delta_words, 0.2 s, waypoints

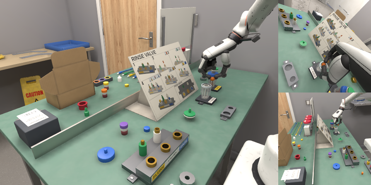R 342 328 832, 0 100 -1, -99 0 14, 4, tips 24 48 155, 26 82 157, 9 64 89, -14 61 80, -31 59 73. Base. Camera 452, -1 42 91, 100 3 0

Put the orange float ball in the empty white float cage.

R left 14 down 6 away 18 tipaway 1 close 4t501509496i502490495m500500500r500501500l501500501 B500500500
